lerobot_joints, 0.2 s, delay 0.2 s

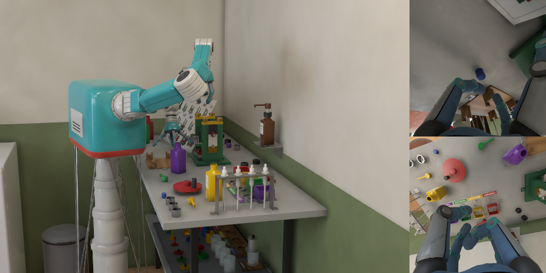R joints 84 92 -41 120 124 -113 42, 308 -351 346, -1 0 -100, 97 26 -1, 31, tips 0 -21 123, -17 0 87, 0 23 123, -25 0 123. L joints 62 56 -68 110 -89 68 48, 400 157 38, -9 -34 -94, 97 -26 0, 126, tips 0 101 103, -7 0 111, 0 -99 106, -48 0 124. Torso joints 459. Base. Camera -678 -2239 646, 46 87 -21, 89 -47 0
{"right_j1.pos": 83.7, "right_j2.pos": 92.1, "right_j3.pos": -41.2, "right_j4.pos": 119.6, "right_j5.pos": 123.9, "right_j6.pos": -112.7, "right_j7.pos": 42.3, "right_grip.pos": 25, "right_thumb_x.pos": 0.0, "right_thumb_y.pos": -21.4, "right_thumb_z.pos": 122.7, "right_index_x.pos": -16.7, "right_index_y.pos": 0.0, "right_index_z.pos": 87.1, "right_middle_x.pos": 0.0, "right_middle_y.pos": 23.3, "right_middle_z.pos": 123.3, "right_ring_x.pos": -25.2, "right_ring_y.pos": 0.0, "right_ring_z.pos": 123.3, "left_j1.pos": 62.5, "left_j2.pos": 56.1, "left_j3.pos": -68.3, "left_j4.pos": 110.3, "left_j5.pos": -89.2, "left_j6.pos": 68.4, "left_j7.pos": 47.7, "left_grip.pos": 100, "left_thumb_x.pos": 0.0, "left_thumb_y.pos": 101.1, "left_thumb_z.pos": 103.4, "left_index_x.pos": -6.5, "left_index_y.pos": 0.0, "left_index_z.pos": 110.7, "left_middle_x.pos": 0.0, "left_middle_y.pos": -98.5, "left_middle_z.pos": 106.3, "left_ring_x.pos": -47.8, "left_ring_y.pos": 0.0, "left_ring_z.pos": 123.5, "t1.pos": 459.3, "forward.pos": 0.0, "left.pos": 0.0, "turn_left.pos": 0.0}

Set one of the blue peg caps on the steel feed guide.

{"right_j1.pos": 83.8, "right_j2.pos": 91.9, "right_j3.pos": -41.3, "right_j4.pos": 119.7, "right_j5.pos": 123.8, "right_j6.pos": -112.8, "right_j7.pos": 42.5, "right_grip.pos": 25, "right_thumb_x.pos": 0.0, "right_thumb_y.pos": -21.5, "right_thumb_z.pos": 122.6, "right_index_x.pos": -16.7, "right_index_y.pos": 0.0, "right_index_z.pos": 87.4, "right_middle_x.pos": 0.0, "right_middle_y.pos": 23.4, "right_middle_z.pos": 123.3, "right_ring_x.pos": -25.7, "right_ring_y.pos": 0.0, "right_ring_z.pos": 123.2, "left_j1.pos": 61.4, "left_j2.pos": 55.6, "left_j3.pos": -69.0, "left_j4.pos": 108.7, "left_j5.pos": -89.6, "left_j6.pos": 68.0, "left_j7.pos": 46.2, "left_grip.pos": 100, "left_thumb_x.pos": 0.0, "left_thumb_y.pos": 103.1, "left_thumb_z.pos": 101.4, "left_index_x.pos": -6.0, "left_index_y.pos": 0.0, "left_index_z.pos": 111.0, "left_middle_x.pos": 0.0, "left_middle_y.pos": -99.0, "left_middle_z.pos": 105.8, "left_ring_x.pos": -47.7, "left_ring_y.pos": 0.0, "left_ring_z.pos": 123.6, "t1.pos": 459.3, "forward.pos": -0.1, "left.pos": 0.0, "turn_left.pos": 0.0}
